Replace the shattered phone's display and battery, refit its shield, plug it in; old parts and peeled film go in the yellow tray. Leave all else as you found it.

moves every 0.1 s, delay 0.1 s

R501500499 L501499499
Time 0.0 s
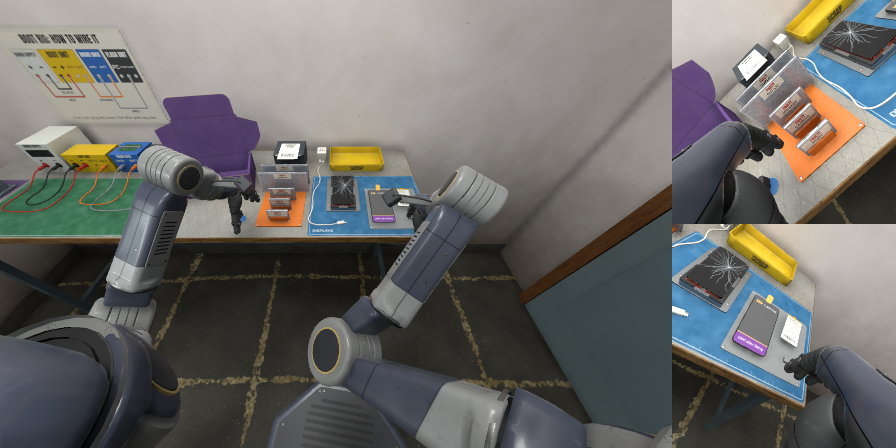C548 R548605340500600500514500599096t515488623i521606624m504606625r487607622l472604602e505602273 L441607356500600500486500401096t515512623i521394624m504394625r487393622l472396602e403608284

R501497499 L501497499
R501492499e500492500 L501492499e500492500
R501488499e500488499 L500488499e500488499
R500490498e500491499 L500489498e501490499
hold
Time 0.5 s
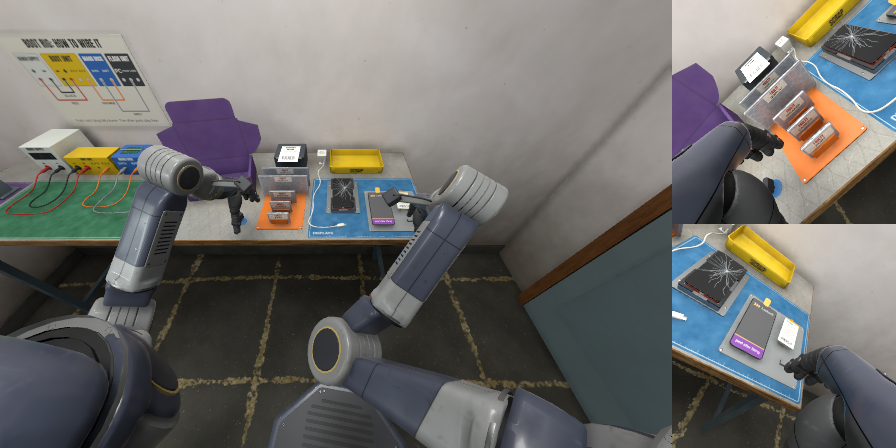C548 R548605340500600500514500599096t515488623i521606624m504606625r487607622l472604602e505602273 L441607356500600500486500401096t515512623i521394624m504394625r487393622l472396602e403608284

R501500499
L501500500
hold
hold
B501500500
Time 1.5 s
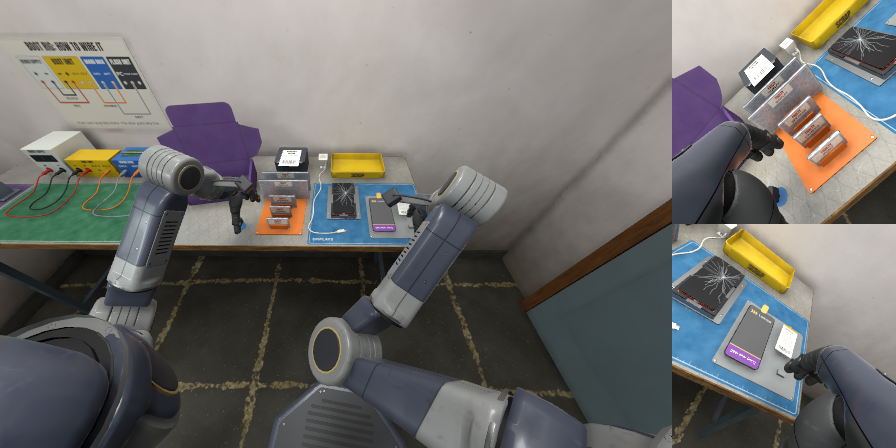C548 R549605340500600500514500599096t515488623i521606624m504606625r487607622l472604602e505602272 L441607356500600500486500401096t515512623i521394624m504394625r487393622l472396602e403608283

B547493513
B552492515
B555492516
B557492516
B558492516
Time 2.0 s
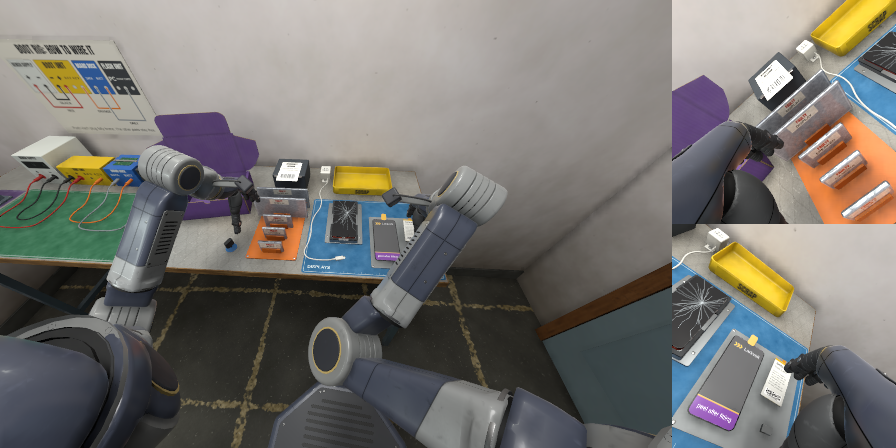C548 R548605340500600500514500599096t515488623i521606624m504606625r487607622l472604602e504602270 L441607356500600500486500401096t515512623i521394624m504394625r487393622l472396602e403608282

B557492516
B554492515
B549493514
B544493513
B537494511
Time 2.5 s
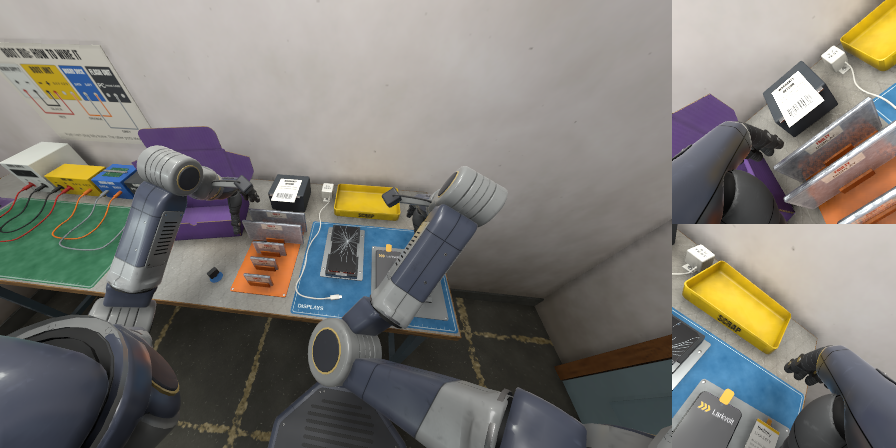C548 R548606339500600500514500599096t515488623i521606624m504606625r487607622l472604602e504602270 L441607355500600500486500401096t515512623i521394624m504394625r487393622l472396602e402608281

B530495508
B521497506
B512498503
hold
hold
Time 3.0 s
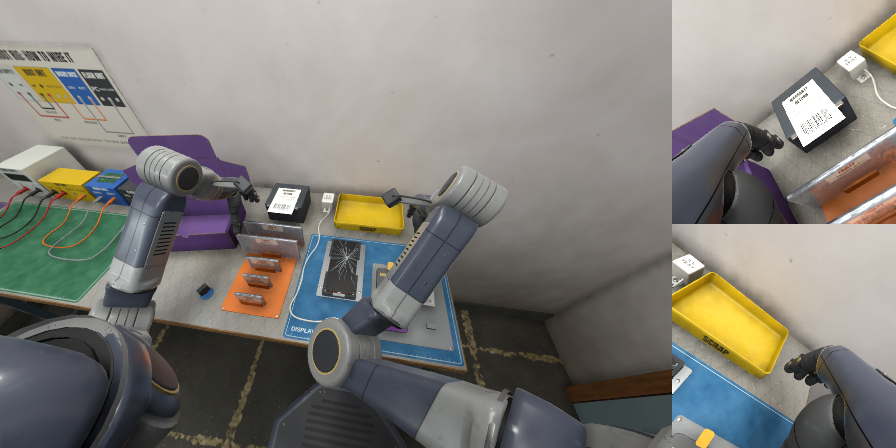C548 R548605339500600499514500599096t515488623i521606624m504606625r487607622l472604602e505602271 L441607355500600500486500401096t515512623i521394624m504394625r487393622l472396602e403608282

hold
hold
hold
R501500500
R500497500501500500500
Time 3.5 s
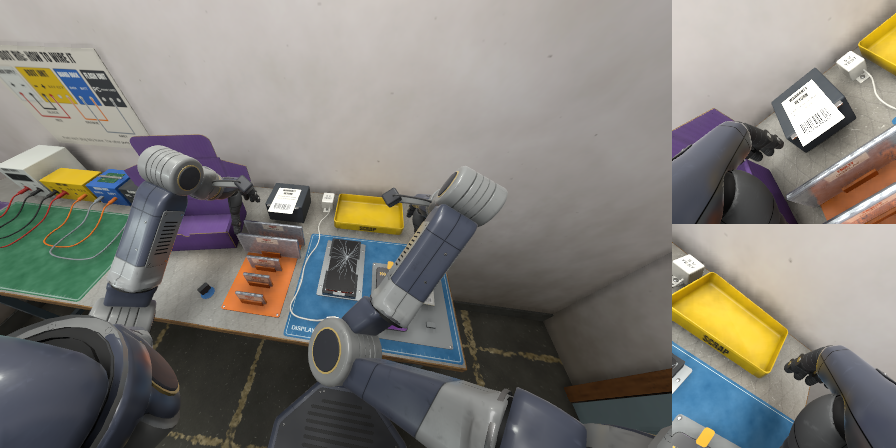C548 R548605340500600500514500599096t515488623i521606624m504606625r487607622l472604602e505602273 L441607356500600500486500401096t515512623i521394624m504394625r487393622l472396602e403608284

R498493502503499501500e502501502
R495488505505498501500e504502503
R493483508507497501500e506502505
R491479510509495502500e507502507
R488474511511494503500e509503508
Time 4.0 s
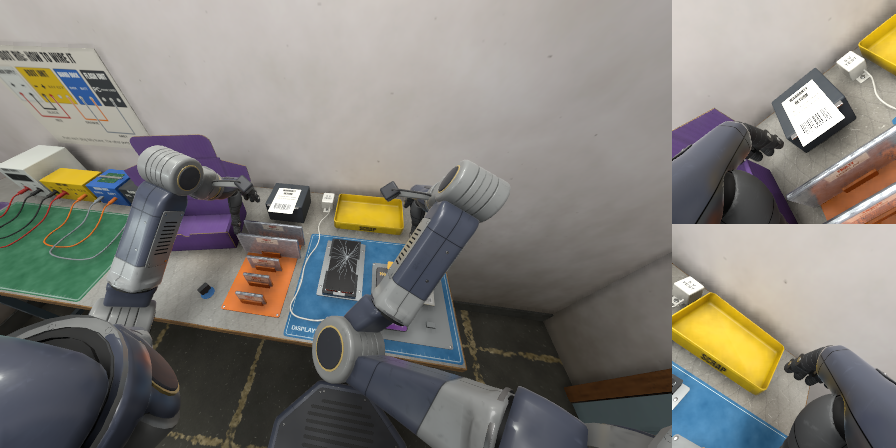C548 R545599343499600508510492599096t515488623i521606624m504606625r487607622l472604602e507603274 L441607356500600500486500401096t515512623i521394624m504394625r487393622l472396602e403608284

R484469511512493503500e511503509
R480466510513491502500e513503510
R476464508514489502500e514504510
R472463505514487502500e516504511
R468464501514485502500e518505511
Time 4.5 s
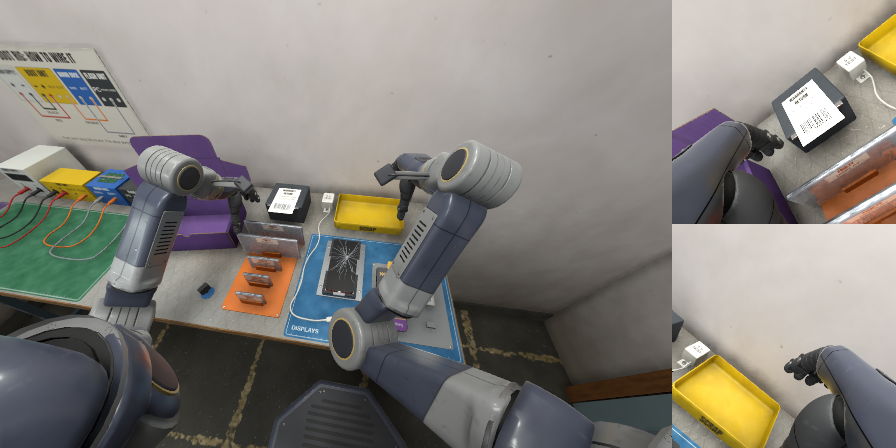C548 R534581350491595531494469595096t515488623i521606624m504606625r487607622l472604602e513604279 L441607356500600500486500401096t515512623i521394624m504394625r487393622l472396602e403608284

R463466495513483501500e520505512
R459470490511481499500e522505512
R456475485510479497500e523504512
R456480481509478496500e525503513
R457486479508477494500e527501514
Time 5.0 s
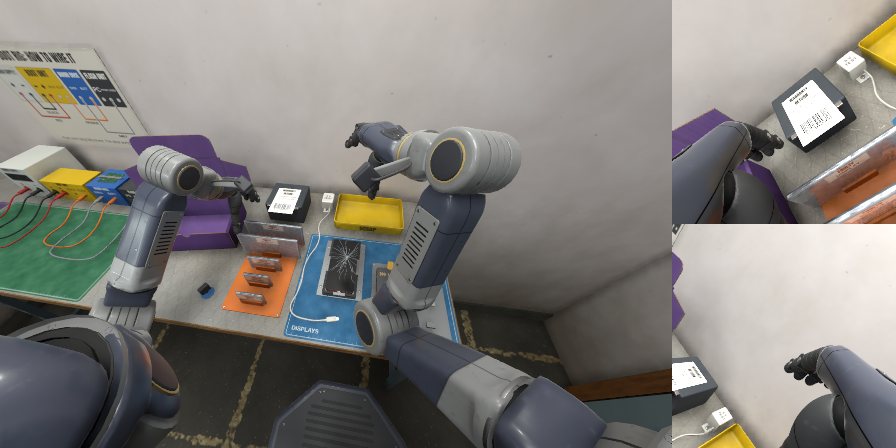C548 R511565346480587545462450578096t515488623i521606624m504606625r487607622l472604602e524606286 L441607356500600500486500401096t515512623i521394624m504394625r487393622l472396602e403608284

R459491478507476492500e530498515
R464495479507476490500e532495516
R470500482507476488500e535491517
R475505486506477487500e539488517
R482510490505478487500e542485516
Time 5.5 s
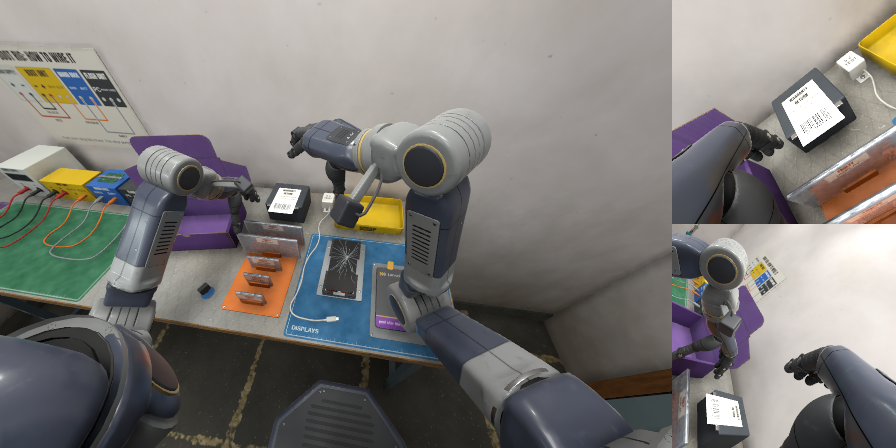C548 R491562336477585547424454546096t515488623i521606624m504606625r487607622l472604602e540604295 L441607356500600500486500401096t515512623i521394624m504394625r487393622l472396602e403608284

R489516493503480486500e544484514
R495522496500483487500e545482511
R502527498497485488500e545482506
R508530499494487489500e545482502
R513532499492489490500e543482499
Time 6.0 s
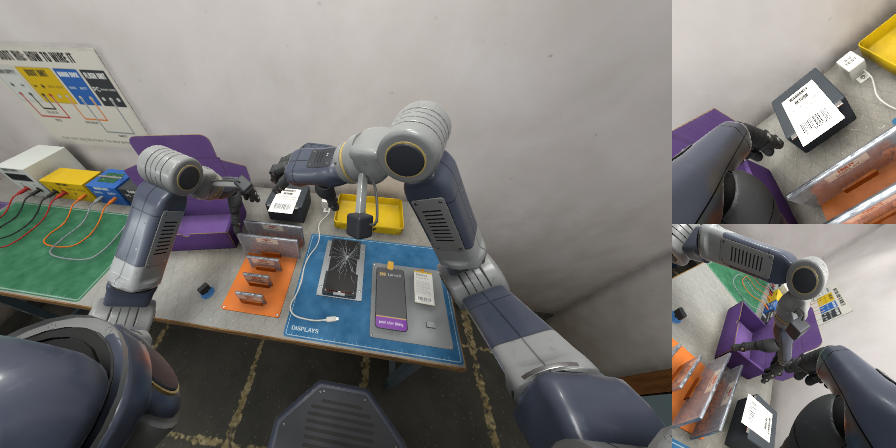C548 R487575333485590540404476517096t515488623i521606624m504606625r487607622l472604602e564595301 L441607356500600500486500401096t515512623i521394624m504394625r487393622l472396602e403608284

R518533500490492492500e541483496
R522532501489495493500e538484494
R524530501489497494500e535486492
R524528500488499496500e531486491
R524525500489501497500e528487490
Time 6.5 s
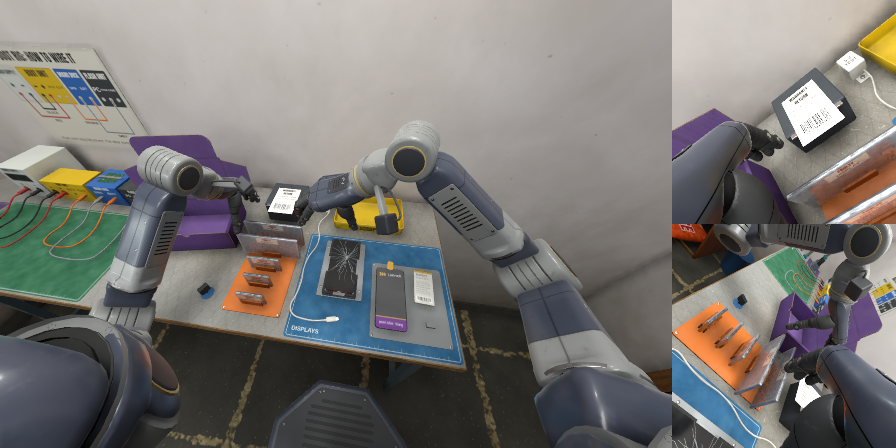C548 R498593333495598520401493508096t515488623i521606624m504606625r487607622l472604602e585586299 L441607356500600500486500401096t515512623i521394624m504394625r487393622l472396602e403608284

R523521500490502498500e523489490
R520518499491502499500e519490491
R517515499492502499500e516492492
R515511499494502499500e512493494
R511507499496502500500e509495495
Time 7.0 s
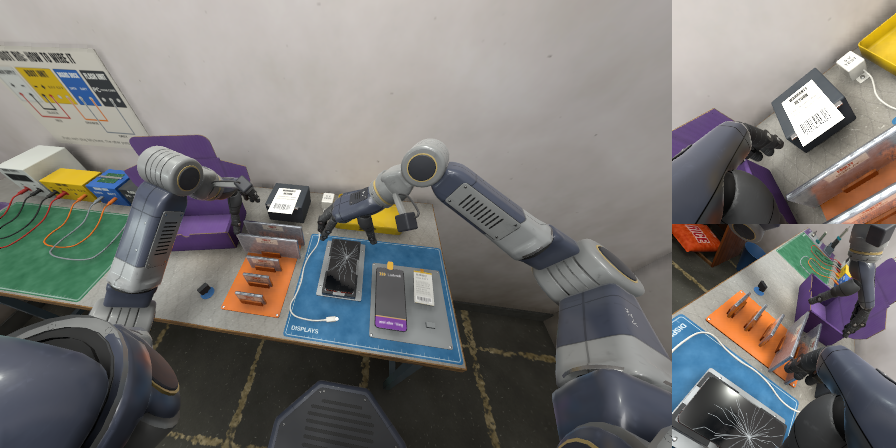C548 R509604332499600503401498512096t515488623i521606624m504606625r487607622l472604602e597580294 L441607356500600500486500401096t515512623i521394624m504394625r487393622l472396602e403608284

R506504499
R503501499
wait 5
R501499498
hold
hold
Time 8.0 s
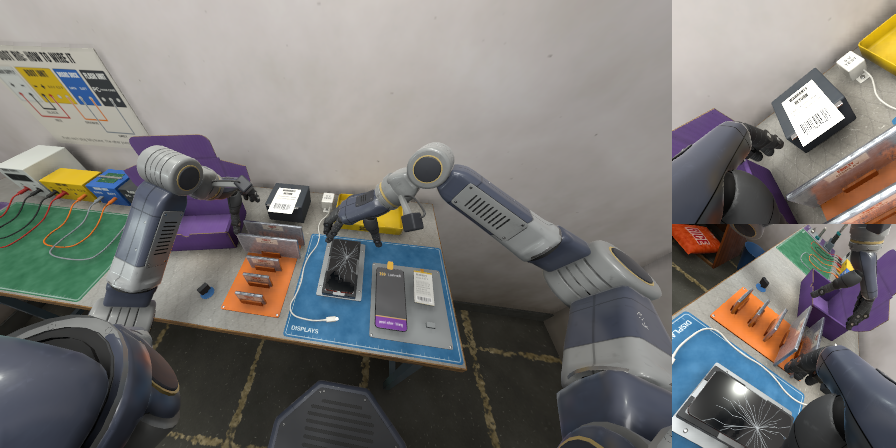C548 R511605332499600501401499514096t515488623i521606624m504606625r487607622l472604602e600579293 L441607356500600500486500401096t515512623i521394624m504394625r487393622l472396602e403608284

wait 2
Ri501500500m501500500r500484501l500495502
Ri502500500r500456492l502471507
Ri502500500m502500500r502438465l506442491
Rr503452448l507441463
Rr502478457l505467455
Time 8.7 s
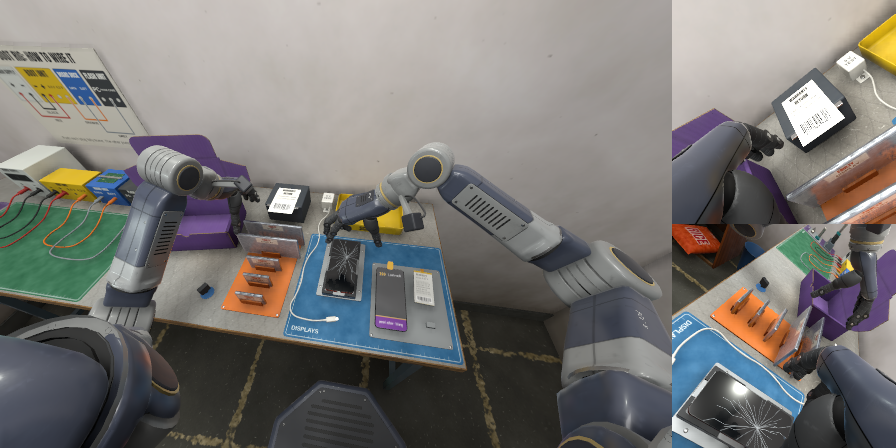C548 R511605332499600501401499514096t515488623i523605624m506606625r488550601l475558603e600579293 L441607356500600500486500401096t515512623i521394624m504394625r487393622l472396602e403608284

Rl501493467
Rr500500495l500500489
Rr500500498l501500498
Rr500500498l501500498 Li499500500m500504500
Rl500501497 Li498500500m500524497r500516501l500505502
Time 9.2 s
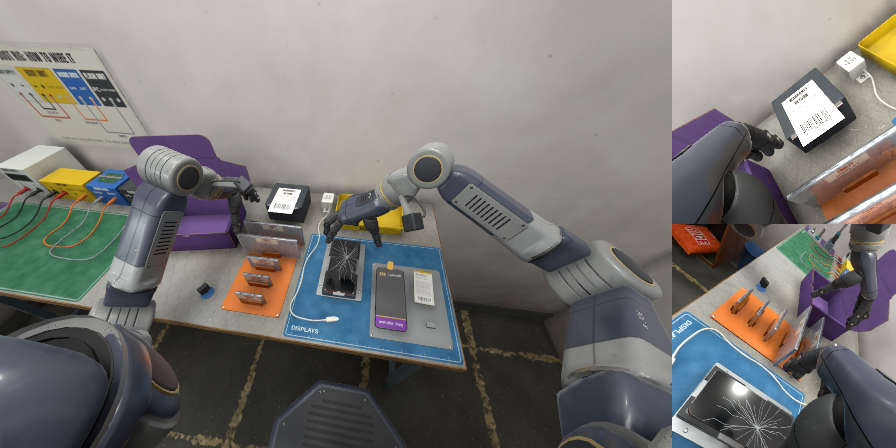C548 R511605332499600501401499514096t515488623i523606624m506606625r490539569l479538562e600579293 L441607356500600500486500401096t515512623i521394624m504394625r487393622l472396602e403608284

Rr500500498l500500498 Li496500500m501551480r500543492l502529507
Rr500501499l500500499 Li495500500m502555456r502562465l506558491
Rr500501499 Lm502534456r503548448l507559463
Lm501512473l505533455
Ll501507467
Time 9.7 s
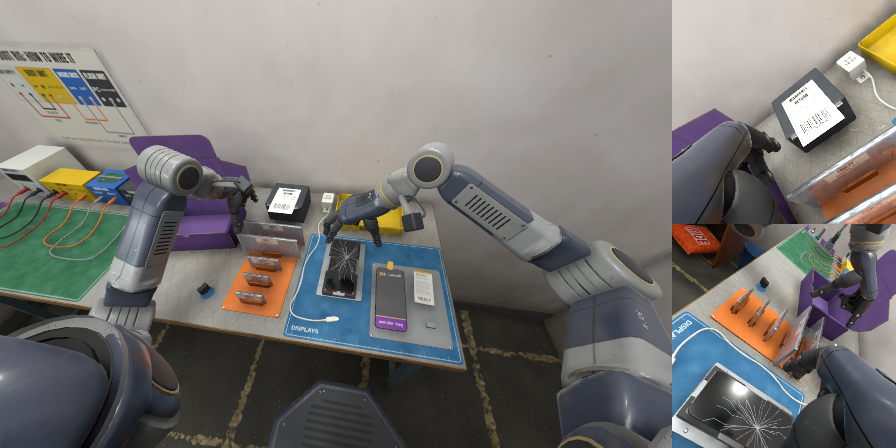C548 R511605332499600501401499514096t515488623i523606624m506606625r490540566l479539560e600579293 L441607356500600500486500401072t515512623i516396624m506455581r490459580l479461582e403608284

Lm500501495l500500489
R500500499t500502501i501497501m500498500 Lt500498501i500502501r500499495l500500495
R499507499t500505501i500495501 L502499498500503500500t500495502i500505502
R497516500t500501500i500496501 L505499497500508500500t500499500i500502500l500499498
R494524502499500500500t500506502i500497501m500498501 L507500496500512500500t500496501i500502501r500500499
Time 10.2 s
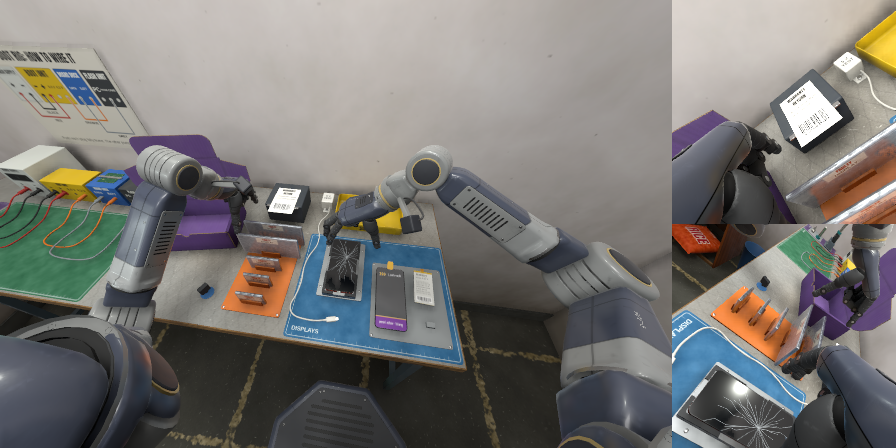C548 R511607332499600500401499514096t515491624i524601625m506605625r490540566l479539560e600579292 L442607355500600500482500402066t515509624i515400626m506456574r490459566l478461560e403608284

R491529502t500513503i500494502m500494501r500500498l500501498e493512501 L509500496500516500500t500487503i500512502m500500498r500500498l501499498
R490529501t500503501i500498500m500496500r500500499l501500500e493511501 L510500495500518500500t500494500i500501499m500501500r500501500l501500500
R490526501m500497499r500500501l500500501 L511500495500518500500i500500499m500500501
R491521501t500502500i500501500m500499500r500500501l500500501 L511500495500519500500t500502498i500497498m500500501r500500501l500500501
R493516500t500516501i500494501m500493500r500500498l500500498 L511500495500519500500t500498499i500502499
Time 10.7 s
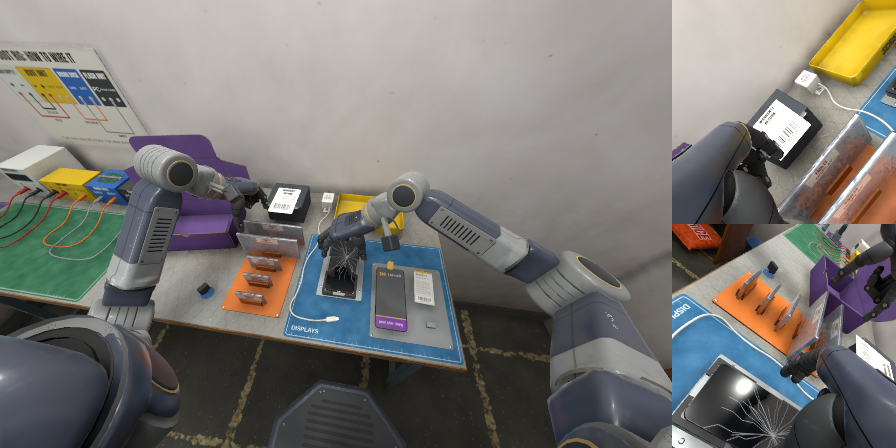C548 R505622333499600499401499514088t515496625i523598626m506600625r490540566l479539560e597586293 L447607353500600499453499412056t515502625i515405626m506456574r490460566l479461559e403608283

R497509500t500499500i500500499m500499500r500500499l501500500 L511500495501518500500t500495500i500504500
R499503499t500503501i500497500m500495500r500500498l500500499 L511500495501518500500t500491501i500507501
Rt500489498i500505499m500503500r500500501l500500501 L511500495500519499500t500480500i500519500m500500497r500500497l500500498
L511500495500519500500t500498498i500504495m500501500r499500500l500501500e500494506
R501499499 L511501495500519500500t500500492i500500492m500500501r500500501e500493507
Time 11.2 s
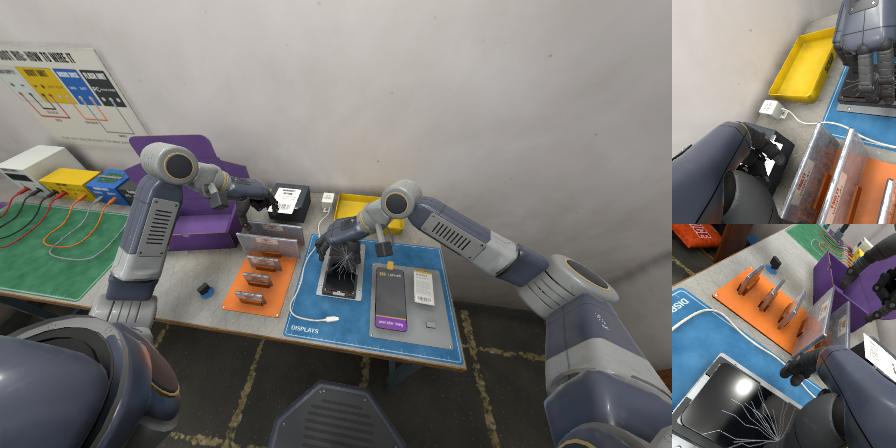C548 R504626334499600499401499514083t515499626i523597626m506596626r490540565l478539559e595589293 L453608351500600500425500434035t515488625i515419626m506456573r490460565l479461559e403607285

L510501495500518500500i500495492l500500501
L510500495500518500500t499500493i499501492
L511500495500519500500t500495490i500503492
L511500495500519500500t500494491i500504492
L511500495500518500500t500495496i500502499
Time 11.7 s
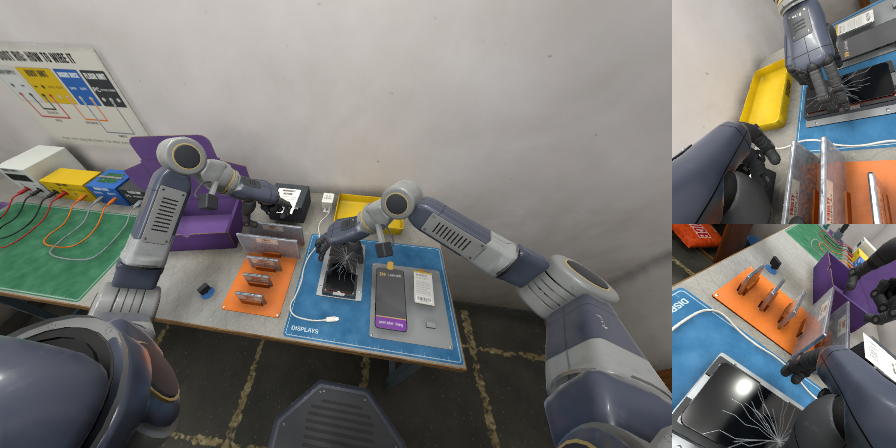C548 R504626334499600500401499514089t515494625i523599626m506598626r490540566l478539559e595589292 L459608349500600500405500469034t516487610i515420611m506456574r490460566l479461560e405604291

L511500495500518500500t500491499i501509498m500500498r500500498l500500498
L511500495500518500500t501496497i501505497m500501500r499500500l501500500
L510500495500518500500t501499497i501502497m500501500e501488511
L510501495500518500500t500501497i500500498m500500501r500500501l500500501e496484510
L509500496500515500500t500499499i500503499e498487509
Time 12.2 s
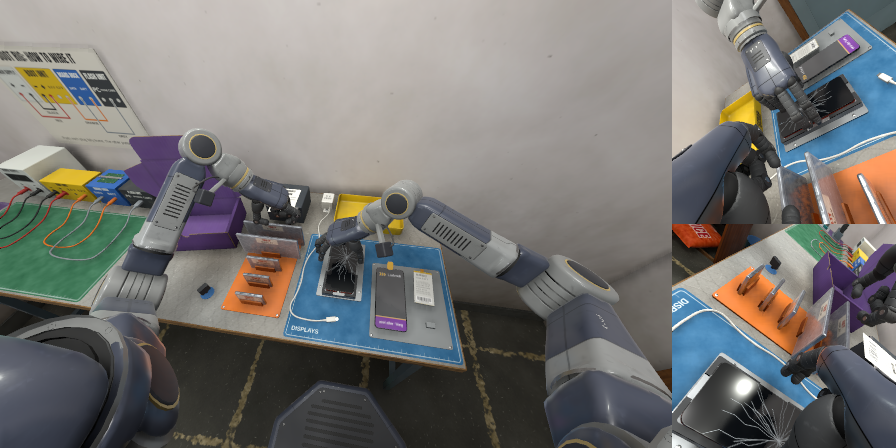C548 R504626334499600500401499514089t515494625i523599626m506598626r490540566l478539559e595589292 L464609347500600500400500500026t516482607i516425608m506457574r490460566l479461559e406600295

L507500496500511500500t500495499i501506499m500499498r500500498l500500498
L504500497500507500500t500499500i500501500m500499500r500500499l501500500
Li499498501m500500501r500500501
Li499497501m500500501r500500501l500500501
hold
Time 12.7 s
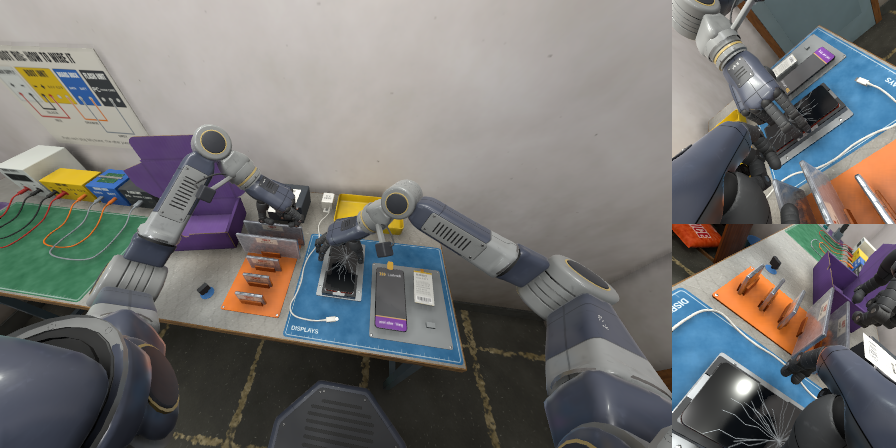C548 R504626334499600500401499514089t515494625i523599626m506598626r490540566l478539559e595589292 L466609346500600500401500515023t516480606i517427608m506456574r490460566l479461559e406597298

hold
hold
L501499499
L501499498
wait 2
R502505498
R504510498
R504512498
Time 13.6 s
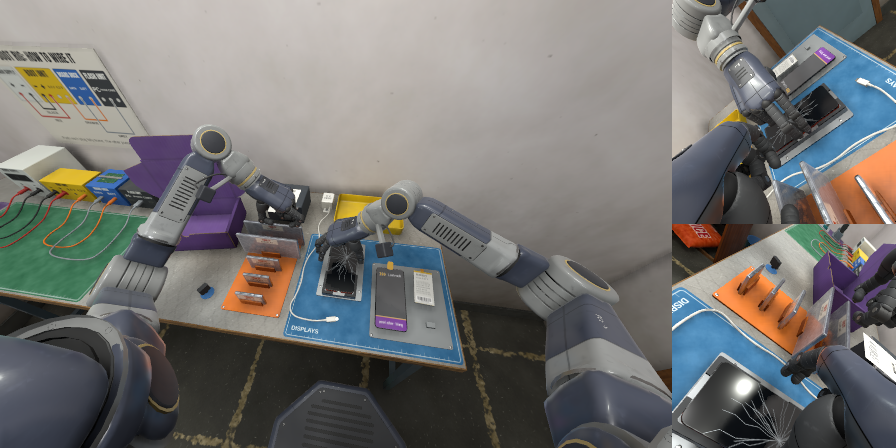C548 R504627334499600500401499514089t515494625i523599626m506598626r490540566l478539559e595589292 L466609346500600500401500514024t516480606i516426608m506456574r490460566l478461560e406597298

R504511498
R502509498
R501506499
hold
hold
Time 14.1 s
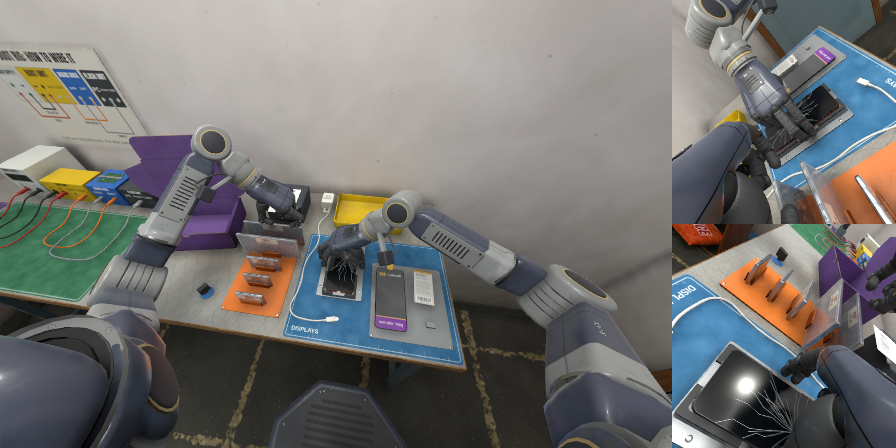C548 R505632333499600499401499514089t515494625i523599626m506598626r490540566l478539559e596592290 L466609346500600500401500514024t516480606i516426608m506456574r490460566l478461560e406597298

Rt500504500i500498500m500497500
Rt500512500i500490500m500489500
Rm500489500
Rt500509500i500491500m500495500
Rt500502500i500502500
Rt500511500i500498500m500494499r500501498l500500498
Rt501520500i500493501m500490499r500500497l501500497
Rt501523499i499490500m500488498
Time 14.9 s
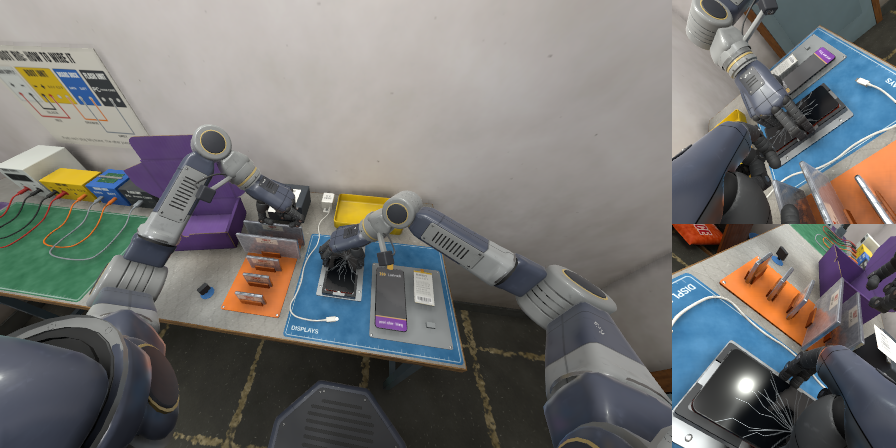C548 R506632333499600500401499514072t515504624i523591626m506591626r490540565l478539559e596593290 L466609346500600500401500514024t516480606i516426608m506456574r490460566l478461560e406597298

Rt501523498i499489500m500486498r500500497l501501497
Rt501523498r500500497
Rl500500498
Rm500486498r500500497l500500498
R500498499
R500498500r500501497l500501498
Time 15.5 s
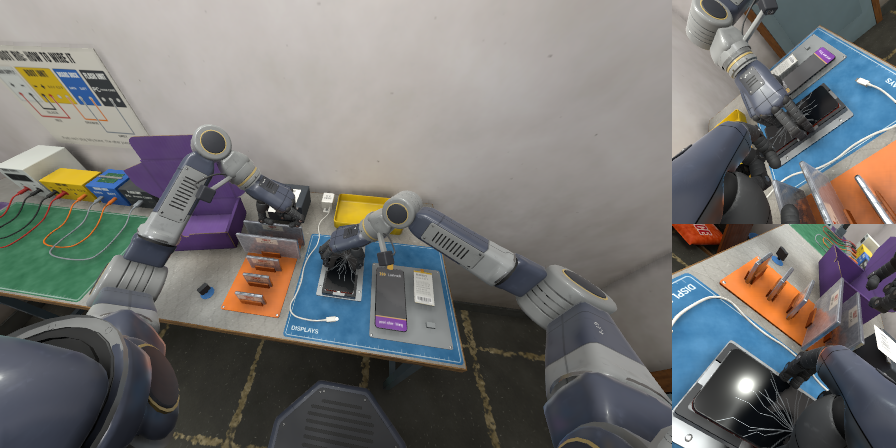C548 R506632333499600500401499514070t515505625i523590626m506590625r490540560l479540554e596593290 L466609346500600500401500514024t516480606i516426608m506456574r490460566l478461560e406597298

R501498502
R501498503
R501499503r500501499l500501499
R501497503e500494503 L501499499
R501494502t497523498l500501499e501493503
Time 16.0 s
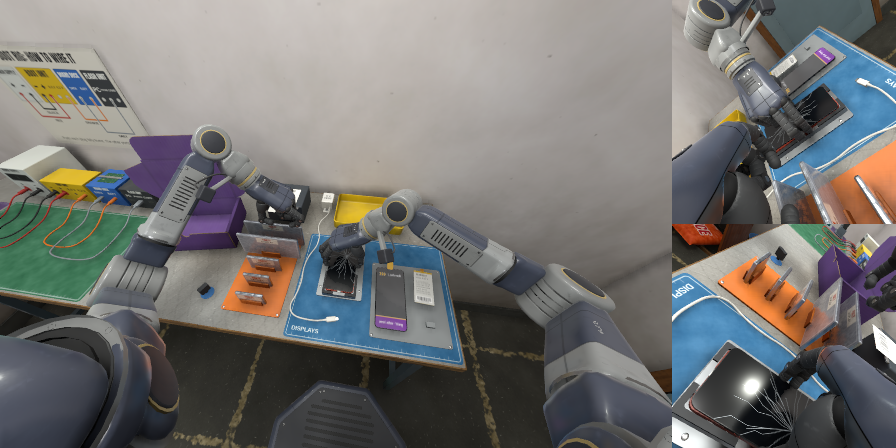C548 R506632334499600499401499514070t517505625i523590626m506589625r490541557l478541552e595592291 L466609346500600500401500514024t516480606i516426608m506456574r490460566l478461560e406597298

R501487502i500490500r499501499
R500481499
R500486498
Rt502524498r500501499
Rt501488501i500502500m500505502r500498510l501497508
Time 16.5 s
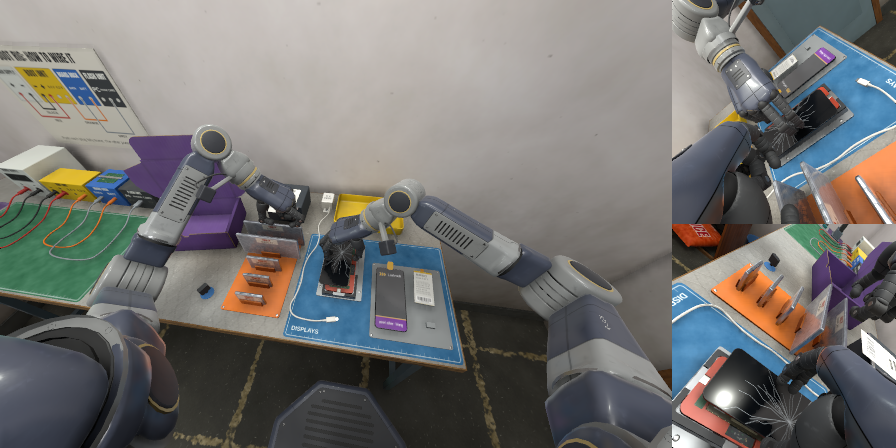C548 R506626335499600500401499514044t514521624i524582626m506579624r490542556l478542551e596588292 L466609346500600500401500514024t516480606i516426608m506456574r490460566l478461560e406597298

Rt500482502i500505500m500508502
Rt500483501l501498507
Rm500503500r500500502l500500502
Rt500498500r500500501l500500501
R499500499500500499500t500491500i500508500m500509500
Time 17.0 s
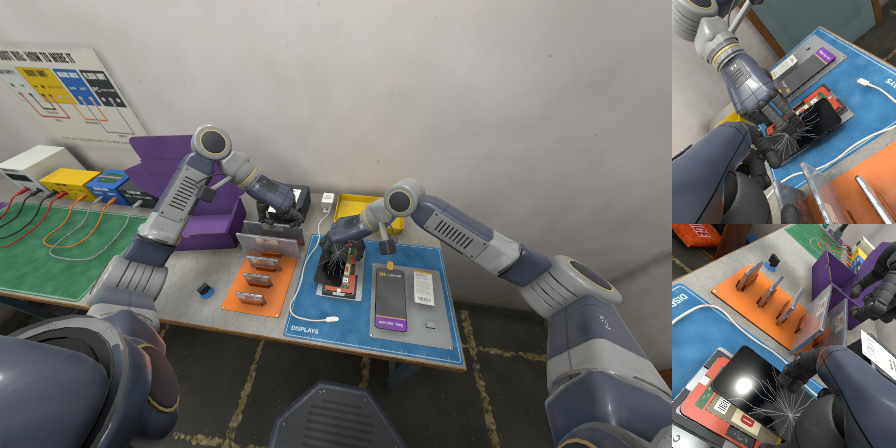C548 R506626335499600500401499514062t515509625i524585626m506585625r490540566l479539559e596588292 L466609346500600500401500514024t516480606i516426608m506456574r490460566l478461560e406597298

R497500500500500498500t500486500i500514500m500514500
R495500500500500497500
R493500500500500496500
R492500500500500495500
R492500500500500495500
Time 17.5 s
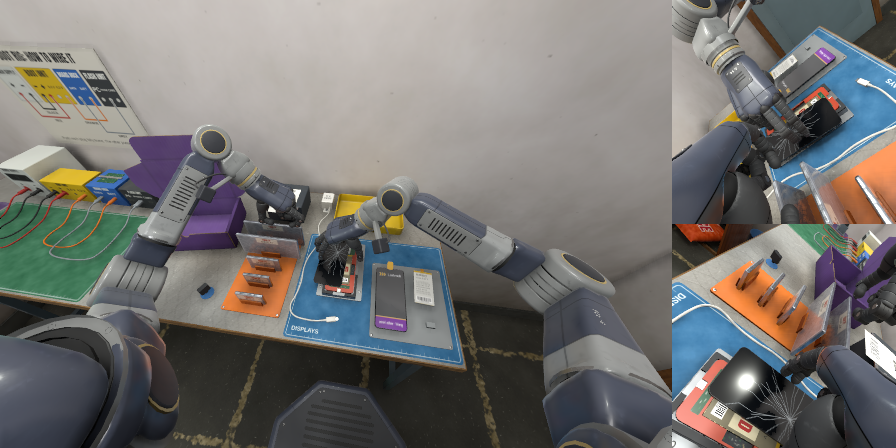C548 R503626335503600499401503514090t515495625i524599626m506599625r490540566l478539560e593586295 L466609346500600500401500514024t516480606i516426608m506456574r490460566l478461560e406597298

R493501500499500495500
R493501501499500495500
R494501500500500496500
R495503500500500497500
R497505499
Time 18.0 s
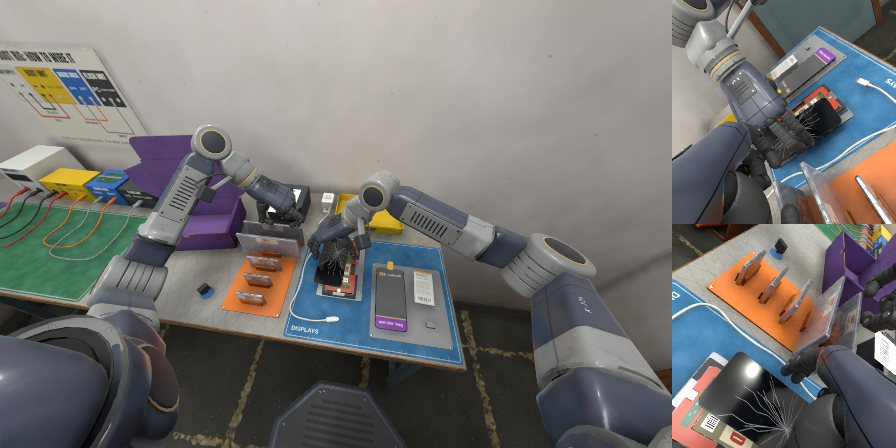C548 R500627336512599498402513514090t515494624i524599626m506599625r490540566l478539560e587583299 L466609346500600500401500514024t516480606i516426608m506456574r490460566l478461560e406597298

R499506499
R501506499
R501505499
R503503499
R506501498
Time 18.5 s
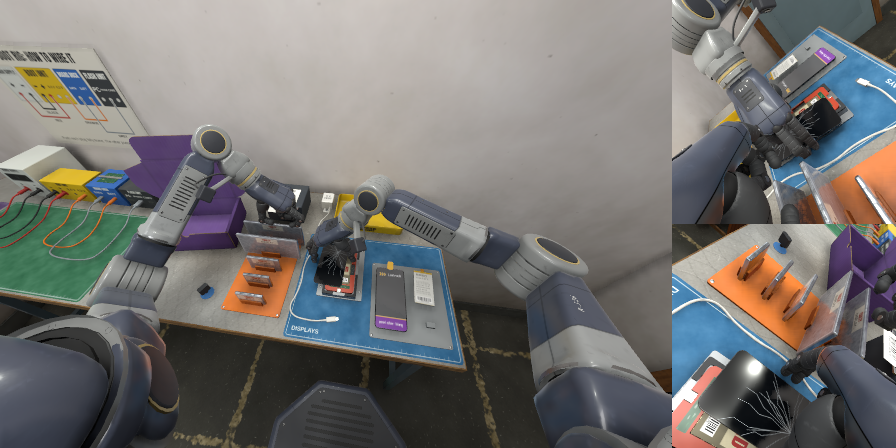C548 R499630336514599498402514514090t515494624i524599626m506599625r490540566l478539560e585584300 L466609346500600500401500514024t516480606i516426608m506456574r490460566l478461560e406597298

R509500497
R511500497e508498497
R511499497
R511499498
R509500498501500503500
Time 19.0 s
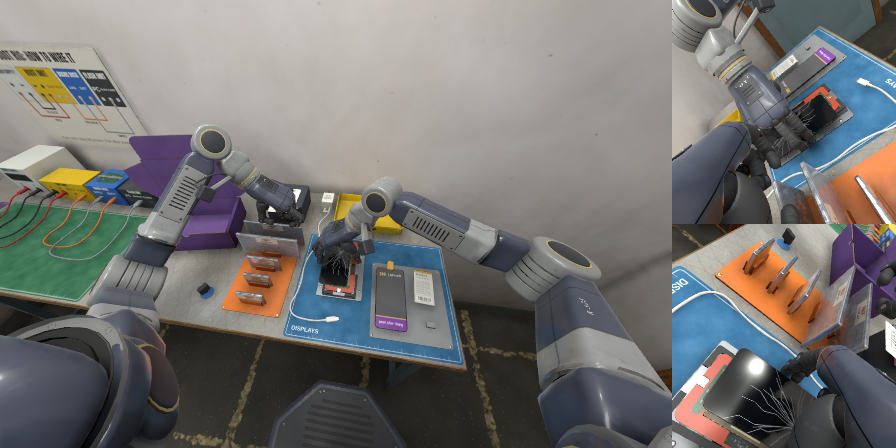C548 R503630335514599498402514514090t515494624i524599626m506599625r490540566l478539560e589584298 L466609346500600500401500514024t516480606i516426608m506456574r490460566l478461560e406597298

R505502498501500507500
R504503499501500509500
R504504499502500509500
R502503499501500507500
hold
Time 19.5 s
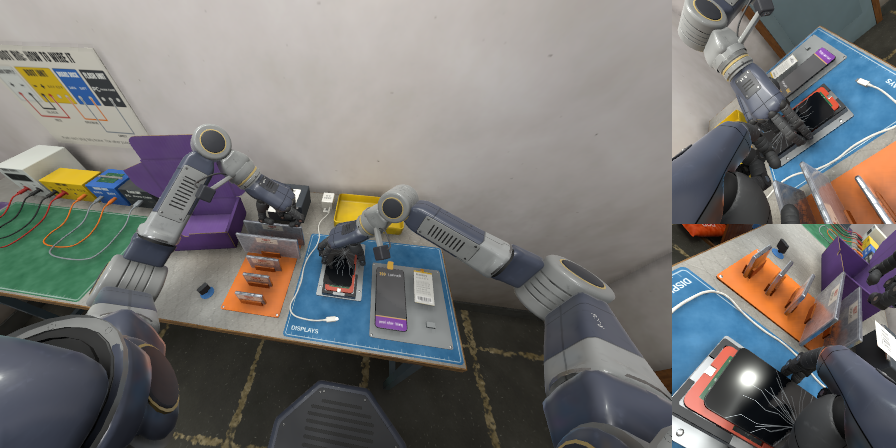C548 R506632335502600500401502514090t515494624i524599626m506599625r490540566l478539560e595590292 L466609346500600500401500514024t516480606i516426608m506456574r490460566l478461560e406597298

R500499499
hold
Rt500501500m500499500
Rt500510500i500491500m500490500
Rt500512500i500489500m500488500
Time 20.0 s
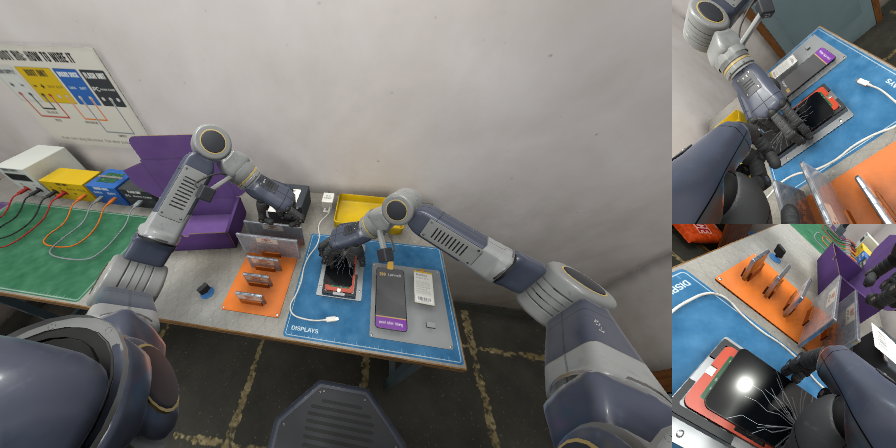C548 R506632335499600500401499514089t515495625i524599626m506599625r490540566l478539560e595591291 L466609346500600500401500514024t516480606i516426608m506456574r490460566l478461560e406597298

Rt500511500i500491500m500489500
Rt500500499i500498500m500495500
Rt500504501i500501500m500498500r500500499
Rt500512500i500497500m500496499r500500497l501501498
Rt500520500i500494500m500493499
Ri500493500m500492499r500500497l501500497
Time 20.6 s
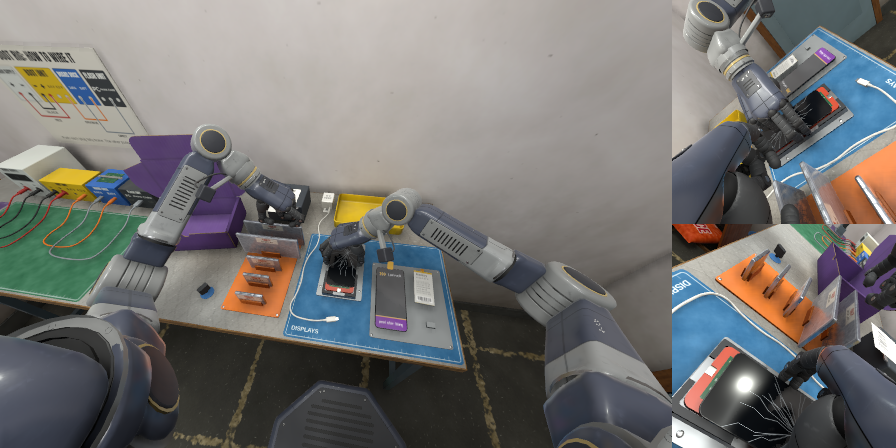C548 R506632335499600500401499514072t515503625i524590626m506590626r490540565l479539559e595591291 L466609346500600500401500514024t516480606i516426608m506456574r490460566l478461560e406597298

Ri499491500m500489499r500500497l501500497
hold
R501498499t501517499r500500497l500500498
R501496499r500500497l500500498
R500494499
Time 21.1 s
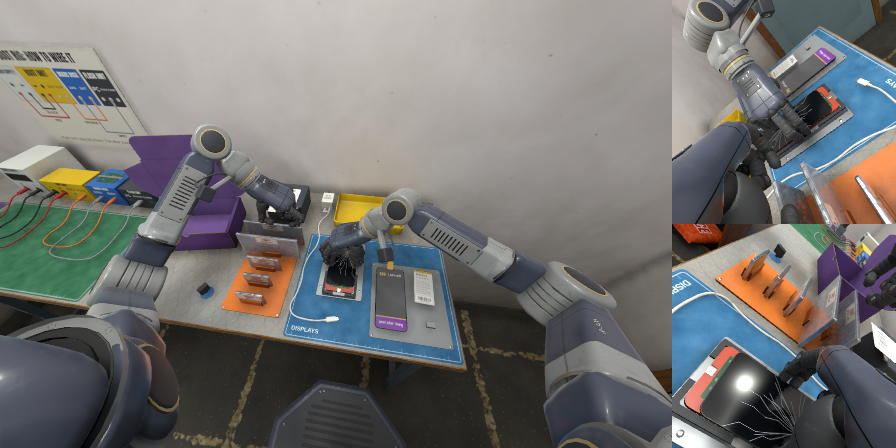C548 R506632335499600500401499514070t515505625i523590626m506590625r490540561l479540555e595591291 L466609346500600500401500514024t516480606i516426608m506456574r490460566l478461560e406597298

R500492499r500501497l500501498
R500488499
R501485499
R501489499r500501499l500501498
R500495499
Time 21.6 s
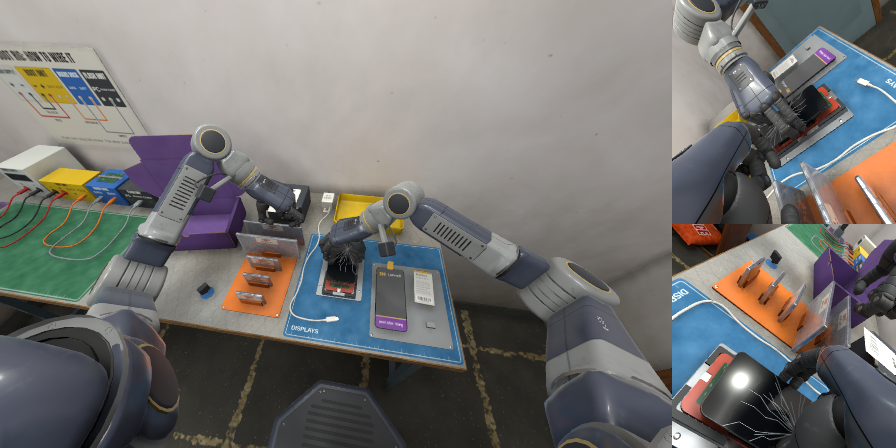C548 R506627335499600500401499514070t515505624i523590626m506590625r490541557l478541553e595589292 L466609346500600500401500514024t516480606i516426608m506456574r490460566l478461560e406597298

hold
Rr500501499
hold
R503497500500503500500
R505493503500507500500e506494498
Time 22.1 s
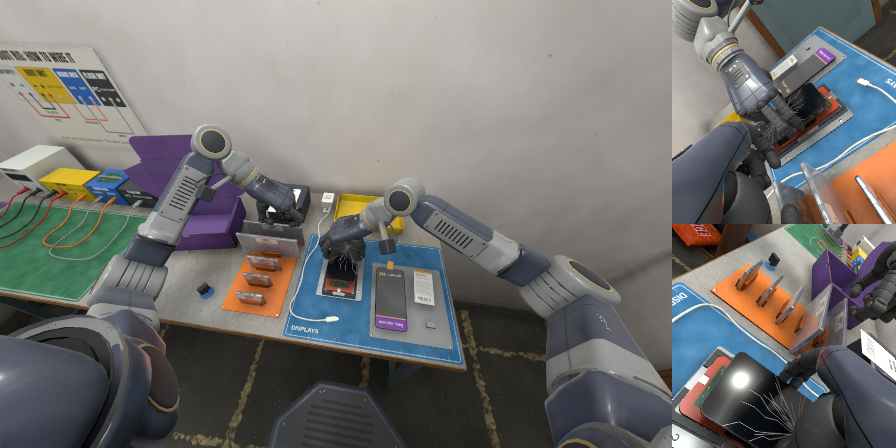C548 R506626335499600500401499514070t515505624i523590626m506590625r490542556l478541551e595589292 L466609346500600500401500514024t516480606i516426608m506456574r490460566l478461560e406597298

R508490507501512500500e507492498
R510489510501516500500e507493498
R510491513500517500500e505494499
R510494517500518500500e503494500
R510497519500519500500e502495500
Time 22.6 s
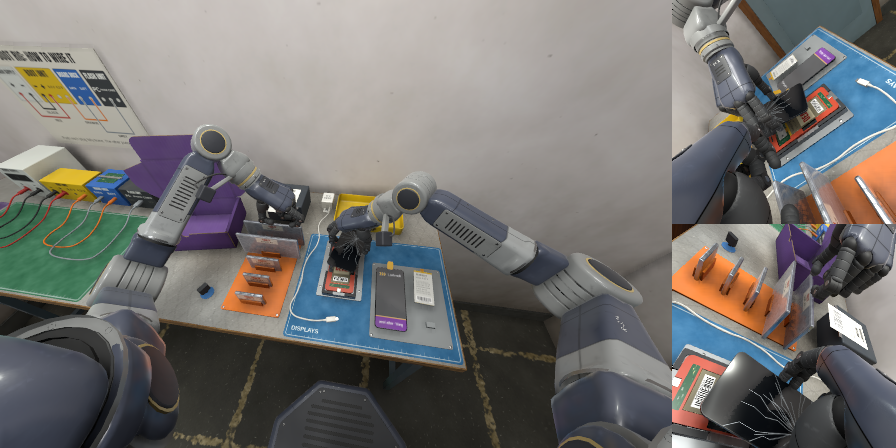C548 R510621341499600500408499540070t515505624i523590626m506590625r490542556l478541551e599585291 L466609346500600500401500514024t516480606i516426608m506456574r490460566l478461560e406597298

R510499519500519500500e501496501
R509499520500518500500e499496503
R509499520500518500500e497496504
R509499520501518500500e497495504
R509500520501518500500
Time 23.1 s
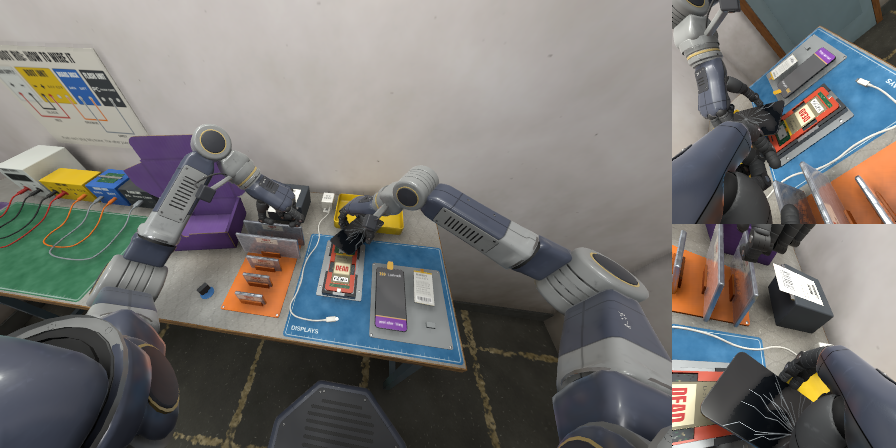C548 R515621353499600500428499569070t515505624i523590626m506590625r490542556l478541551e599583292 L466609346500600500401500514024t516480606i516426608m506456574r490460566l478461560e406597298

R509500519500519499500
R510499520500519499500
R510499520500518500500
R510499520501518500500
R509499519501519500500
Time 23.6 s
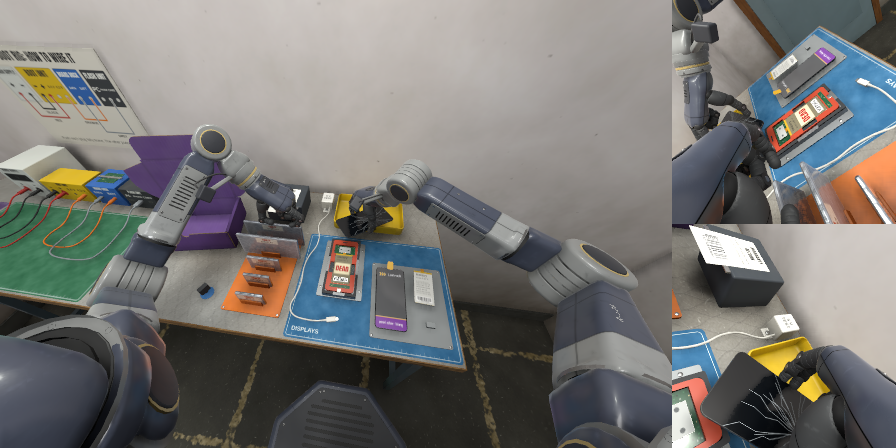C548 R521621364500600500457500590070t515505624i523590626m506590625r490542556l478541551e596581295 L466609346500600500401500514024t516480606i516426608m506456574r490460566l478461560e406597298

R509499519500519500500
R509500520500518499500e487492510 L504500498
R509500520500518499500 L509501497
R509501519501517500500 L515501495
R509504518501516500500 L520502494
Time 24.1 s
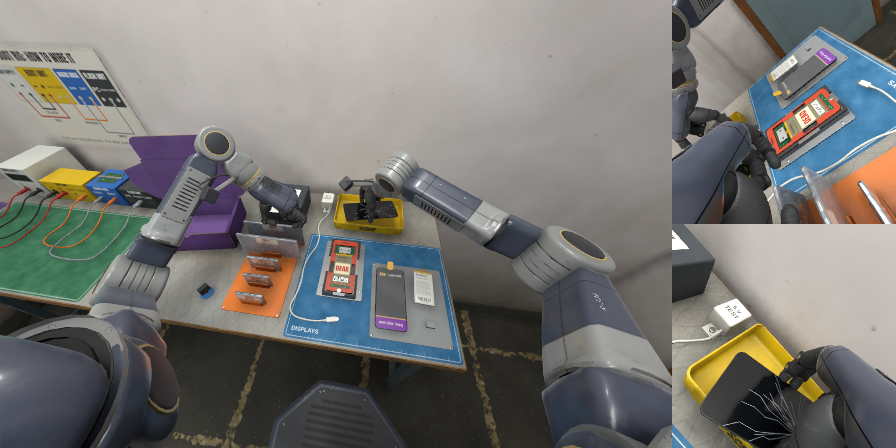C548 R525621376500600500491500600070t515505624i523590626m506590625r490542556l478541551e590578299 L469609345500600500401500514024t516480606i516426608m506456574r490460566l478461560e407597298

R507511516500512500500 L522502494
R505519513500508500500 L523502494
R503523508 L523503494
R502522504e495507500 L523503494
R501518501 L520501494
